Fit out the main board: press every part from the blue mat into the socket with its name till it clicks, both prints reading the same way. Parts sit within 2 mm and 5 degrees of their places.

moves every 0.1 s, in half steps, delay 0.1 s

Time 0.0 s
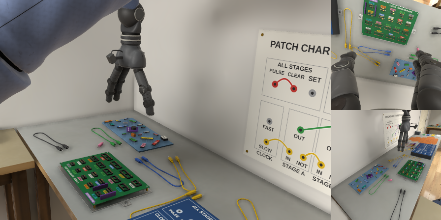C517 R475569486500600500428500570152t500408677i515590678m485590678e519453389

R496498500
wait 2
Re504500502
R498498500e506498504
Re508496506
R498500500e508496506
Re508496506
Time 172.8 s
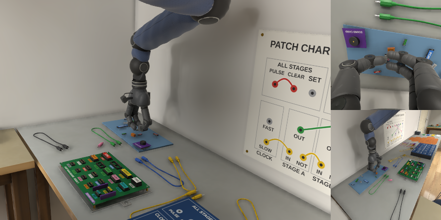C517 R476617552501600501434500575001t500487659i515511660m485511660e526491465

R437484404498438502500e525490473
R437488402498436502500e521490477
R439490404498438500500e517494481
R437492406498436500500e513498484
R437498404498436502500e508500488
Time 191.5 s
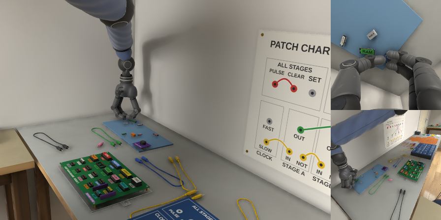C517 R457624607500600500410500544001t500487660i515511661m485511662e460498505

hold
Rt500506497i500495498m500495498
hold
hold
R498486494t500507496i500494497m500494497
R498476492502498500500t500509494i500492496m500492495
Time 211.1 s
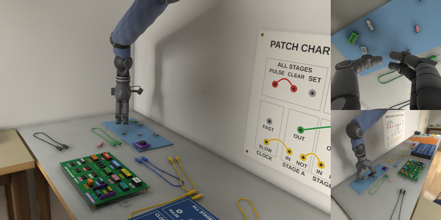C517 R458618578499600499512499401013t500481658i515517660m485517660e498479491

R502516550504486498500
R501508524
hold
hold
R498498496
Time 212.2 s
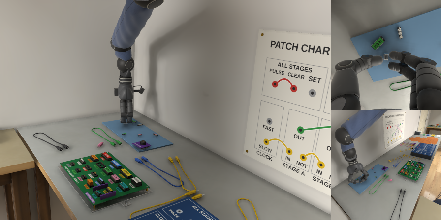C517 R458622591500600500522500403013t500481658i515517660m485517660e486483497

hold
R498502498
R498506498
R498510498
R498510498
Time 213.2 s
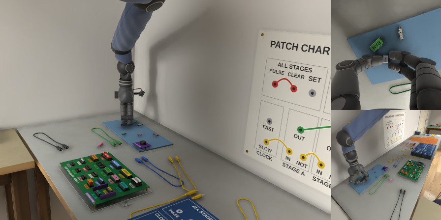C517 R459625591500600500522500403010t500484659i515515660m485516660e485485498

Rt500499500i500498500m500498500
Rt500501499i500498499m500499499
Rt500502498i500497498m500498498
Ri500498498
Rt500503498i500497498
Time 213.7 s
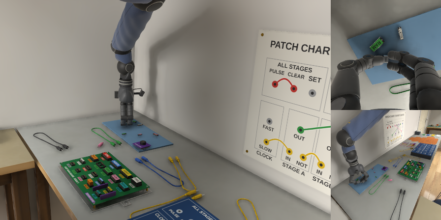C517 R459625591500600500522500403006t500485659i515513661m485514660e485485498

Rm500497499
hold
Rt500503499
hold
hold
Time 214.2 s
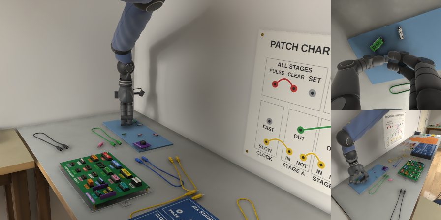C517 R459625591500600500522500403006t500485658i515514660m485514660e485485498

hold
R498494498
hold
hold
hold
R496486498
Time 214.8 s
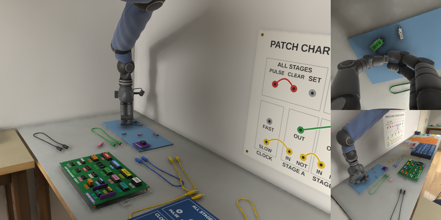C517 R459624591500600500522500403006t500485658i515514660m485514660e485484498

R496476496500502500500
R493472482500506500500
R487476458498512500500
R480476427498520500500e549484476
R473478403500528500500
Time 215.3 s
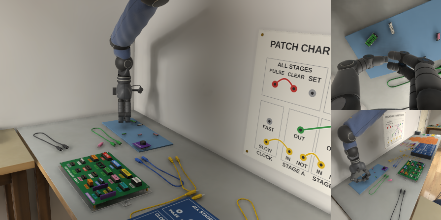C517 R457619585500600500516500401006t500485658i515514660m485514660e490481495

R468480389500534500500
R466482383498536500500
R464484381498536502500
R464490381498536502500e556508454
R464492379498536502500e545506462
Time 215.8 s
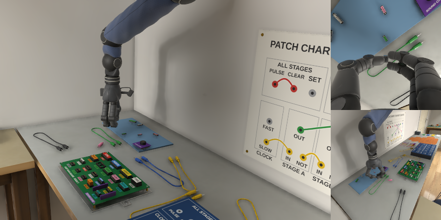C517 R449614555500600501484501401006t500485658i515514660m485514660e510479482

R464492381498536500500
R464496381496536500500
R464498383496536502500
R464502381498536502500e529520467
R466504381498536500500
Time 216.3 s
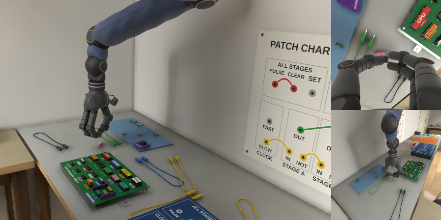C517 R440614523500600501452501412006t500485658i515514660m485514660e522481471

R464506381498534500500
R464508381498534500500
R466510385498534502500e513526478
R468512395498532502500
R475516419498524500500
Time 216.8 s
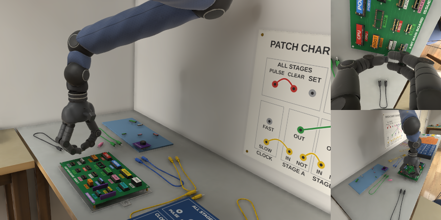C517 R432616492500600501427501432006t500485658i515514660m485514660e527488465

R484516445498516500500
R491508474498508500500
hold
R498498500498500500500
hold
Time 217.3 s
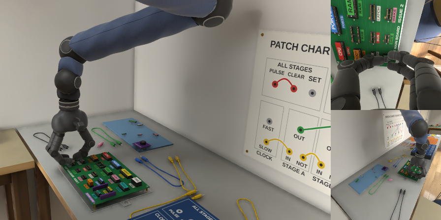C517 R429619482500600500420500440006t500485658i515514660m485514660e527493464

hold
R498498498
R500502500
R500506500
R498506498
R498504498
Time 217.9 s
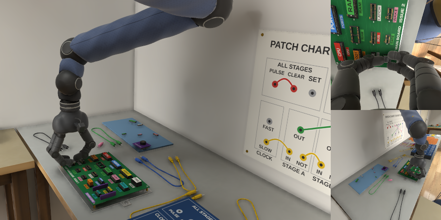C517 R429620482500600500420500440006t500485658i515514660m485514660e527493463

Rt500502500i500498499
Rt500501500i500501501m500499500
Rt500499500i500503501m500501500
Rt500497500i500505501m500503500
Rt500496500i500505501m500504500
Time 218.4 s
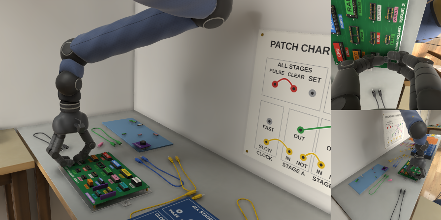C517 R429620482500600500420500440006t500485658i515513660m485514660e527494463

Ri500504500
hold
hold
R496496498
R496488500
R498482500
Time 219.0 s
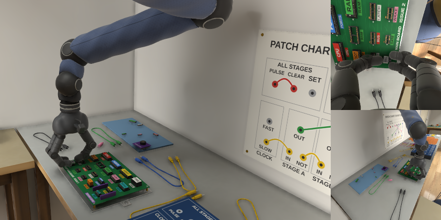C517 R429621482500600500420500440014t500482658i515518660m485518660e527494463

hold
R498494498
hold
hold
R496498498t500506500i500495500m500495500
R494498500502502500500
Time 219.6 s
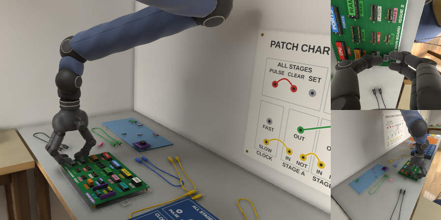C517 R429619483500600500420500440013t500482658i515518660m485518660e527493463

Ri500495500m500495500
R496498498t500504500i500495500m500495500
R498502498t500503500i500495500m500495500
R498506498t500503500i500495500m500495500
R498510498t500499500i500499500m500499500
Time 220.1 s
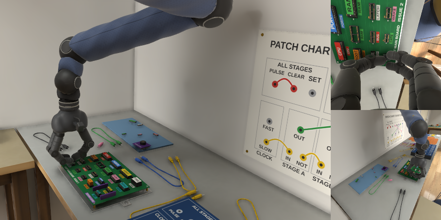C517 R429619483500600501419500441000t500489659i515510660m485510660e527493463

R498512498t500502499i500498499m500498499
R498520498t500504498i500497498m500497498
R498526498t500506497i500496498m500495498
R498530498t500505498m500496499
R496532496t500504500
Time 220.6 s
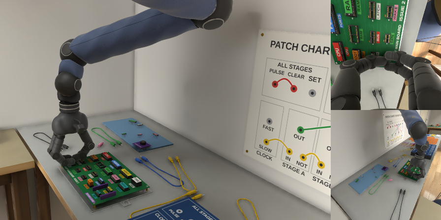C517 R429621483500600501420501441000t500491655i515506657m485506657e527495463

R496532496
R496530496e494512502
R496520496e496506502
R496510496e498504500
R496500496e500502498
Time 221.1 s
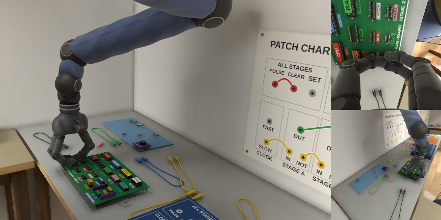C517 R429621483500600501420500441000t500491655i515506656m485505656e527494463

R496490496i500499501m500499501e502498496
R494484496t500500501i500502501m500502501
R494482496t500494502i500507502m500508502
Rt500490502i500511502m500511502
Rt500490502
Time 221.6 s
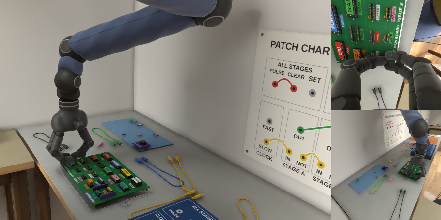C517 R428618482500600501420500441000t500489657i515509659m485509659e527493464

R500498500t500494501
hold
Rm500501500
hold
R500494508500506498500
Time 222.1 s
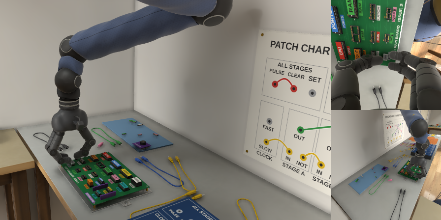C517 R429618483500600501419500441013t500481659i515517660m485517660e527492464

R505488524500516498500
R514484551498534500500i500501500m500501500
R523484577500554500500
R531484597500568500500e504488498
R534486607500574500500e498490504
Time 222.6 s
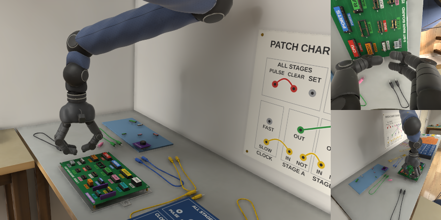C517 R433615496500600500405500468014t500481659i515518660m485518660e527490464

R534488611500576500500e496490508
R534490611502576500500
R534492611502576498500
R534496609502576498500
R534498609502576498500e475512523
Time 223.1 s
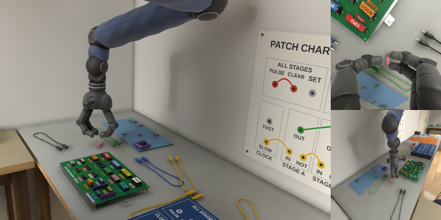C517 R443613526500600499408500539014t500481659i515518660m485518660e525489467

R536500609502576498500e471510527
R534502609502576498500e465514531
R534504609502574498500e461522531
R534506609502574498500e453524536
R534508609502576498500e445522542
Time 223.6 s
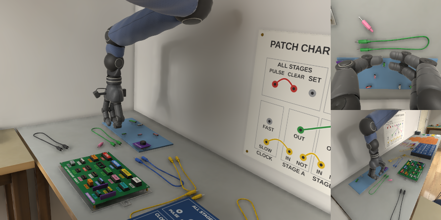C517 R453614557500600499456501590014t500481659i515518660m485518660e516492475

R534510609504576498500e438524544
R534510609504576498500e430526546
R534514607502574498500e414528551
R532518603502572496500e398520559
R527516587504560496500e400508559
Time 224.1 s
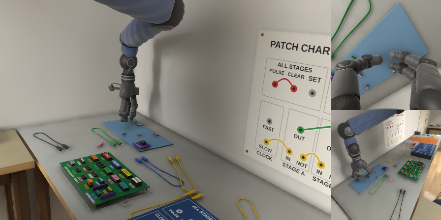C517 R462618586498600498525502597014t500481659i515518660m485518660e498498488

R518514563504542496500e414510543
R511510536504524496500
hold
R500496500502502498500
hold
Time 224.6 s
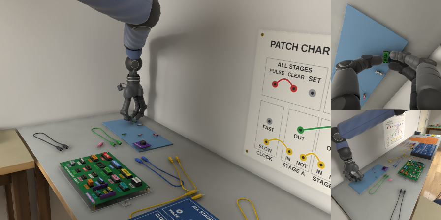C517 R466622599500600500552500586014t500481659i515518660m485518660e481499497

hold
R496502498
R496506496
R498508496
R498508498
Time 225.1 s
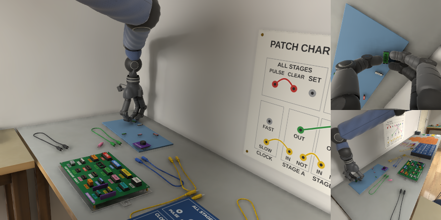C517 R466623599500600500552500586014t500481659i515518660m485518660e480500497

hold
R496500496
Rt500505500i500496500m500495500
Ri500495500
R498496498t500505500i500495500m500495500
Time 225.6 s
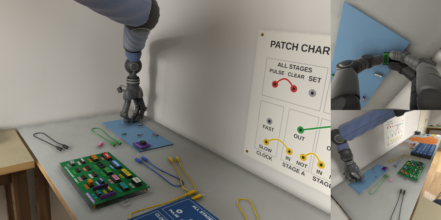C517 R466624599500600500552500586010t500483659i515516660m485516661e480501497

Rt500500499i500499499m500499499
Rt500502497i500499498m500498498
Rt500503497
Ri500498499m500497499
Rt500504498
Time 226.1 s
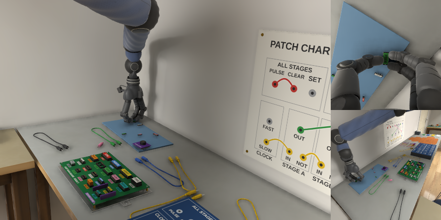C517 R466624599500600500552500586009t500484658i515515659m485515660e480501497

Ri500497499m500496499
Rt500505498
hold
R498496496t500506497i500496499m500495498
R498486496i500495498
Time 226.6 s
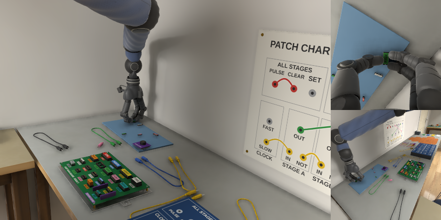C517 R466624599500600500552500586009t500484659i515515660m485515660e480501497

R498476494500498500500t500507496m500494497
R495472480500486500500m500493497
R491476458500472500500t500508495i500494497
R490478428500454500500t500509495
R487478404500438500500
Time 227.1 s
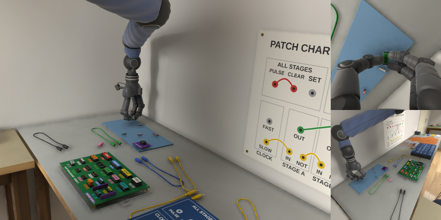C517 R465619593501600500538499592009t500484659i515515660m485515661e488498493

R484480385498426502500i500493497m500492496
R482482377498418502500t500510494i500492496m500491495
R482484373498414500500
R480486373498414500500e568474446
R480490373496414502500e562474446
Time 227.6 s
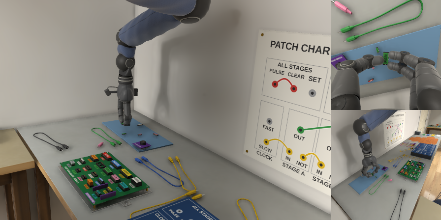C517 R462615562501600502467499595009t500484659i515515660m485515661e514491477

R480492371496414502500e556478448
R482494373496414500500e550482450
R482496373496414500500e546484452
R482500373496414500500e542486453
R480502373498414500500e538492453
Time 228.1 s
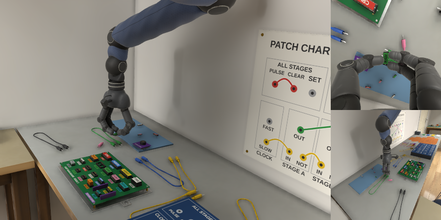C517 R458614528501600501410500543009t500484659i515515660m485515661e530485462

R480504373498414500500e536496453
R482508373496416500500e536506451
R482512377496418500500e532514453
R484512381498420500500
R487514408498438500500
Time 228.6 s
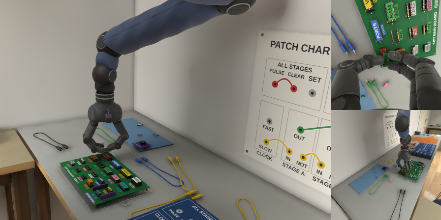C517 R453616494500600501406501465009t500484659i515515660m485515661e539484450

R488514438498458502500
R493510468498478500500
R496504488
hold
hold
